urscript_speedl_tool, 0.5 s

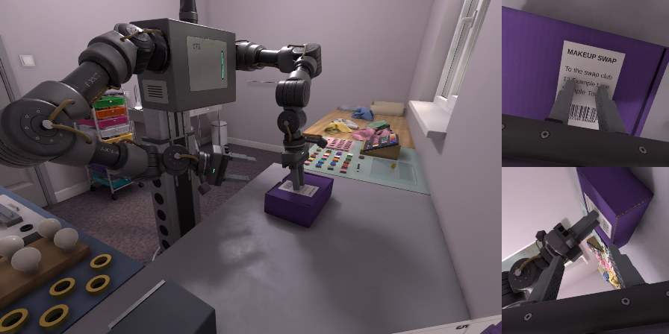R -2 287 653, 94 23 27, -28 94 19, 60. L 164 354 698, 17 98 -11, -55 0 -84, 30. Base. Camera 1197, 1 39 92, 100 -2 0

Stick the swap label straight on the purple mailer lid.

speedl(in_tool([0.005, -0.001, -0.008, 0.00, 0.00, 0.00]), a=5) # right
rq_move(115) # right
speedl(in_tool([-0.030, 0.002, -0.031, 0.00, 0.00, 0.00]), a=5) # left
rq_move(186) # left
set_base([0.000, 0.000, 0.000])
